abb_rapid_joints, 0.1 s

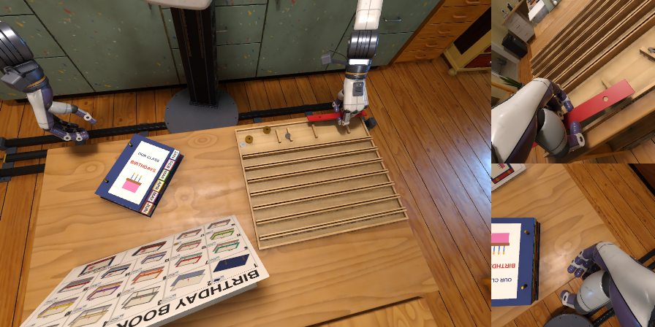R joints 59 49 -62 109 65 -82 104, 529 -152 102, -16 59 -79, 67 -52 -53, 31, tips 15 24 124, 21 70 125, 4 70 125, -13 71 121, -27 73 109. L joints 76 114 -107 113 63 -26 29, 331 578 43, 0 1 -100, -97 -25 0, 8, tips 17 -29 107, 18 -62 107, 6 -44 64, -10 -41 57, -22 -41 52. Torso joints 655. Base. Camera 815 268 656, -40 3 -92, -11 99 8
T_ROB_R: MoveAbsJ [58.9,48.6,-62.4,109.2,64.6,-82.4,103.9], vmax, fine, tool0;
T_ROB_R: g_MoveTo 30.9;
T_ROB_R: Set_thumb [15.1,24.0,124.1];
T_ROB_R: Set_index [20.9,69.5,125.0];
T_ROB_R: Set_middle [3.9,70.3,125.1];
T_ROB_R: Set_ring [-12.6,70.6,121.4];
T_ROB_R: Set_little [-27.4,72.7,109.0];
T_ROB_L: MoveAbsJ [76.2,114.2,-107.3,112.9,62.9,-25.7,29.5], vmax, fine, tool0;
T_ROB_L: g_MoveTo 8.4;
T_ROB_L: Set_thumb [17.1,-29.3,107.4];
T_ROB_L: Set_index [17.9,-61.9,107.5];
T_ROB_L: Set_middle [6.4,-43.6,64.2];
T_ROB_L: Set_ring [-9.8,-41.1,56.8];
T_ROB_L: Set_little [-21.6,-40.6,51.9];
Set_torso [655.1];
Set_base [0.0,0.0,0.0];

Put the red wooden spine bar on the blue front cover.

T_ROB_R: MoveAbsJ [58.9,48.6,-62.4,109.0,64.6,-82.3,103.8], vmax, fine, tool0;
T_ROB_R: g_MoveTo 30.8;
T_ROB_R: Set_thumb [15.1,24.1,124.1];
T_ROB_R: Set_index [20.9,69.6,124.8];
T_ROB_R: Set_little [-27.3,72.7,109.0];
T_ROB_L: MoveAbsJ [72.9,115.1,-98.4,117.3,72.8,-29.7,18.8], vmax, fine, tool0;
T_ROB_L: g_MoveTo 0.0;
T_ROB_L: Set_thumb [17.6,-35.8,103.7];
T_ROB_L: Set_index [18.6,-56.4,104.4];
T_ROB_L: Set_middle [6.4,-44.6,62.6];
T_ROB_L: Set_ring [-9.8,-41.6,56.3];
T_ROB_L: Set_little [-21.3,-40.6,52.0];
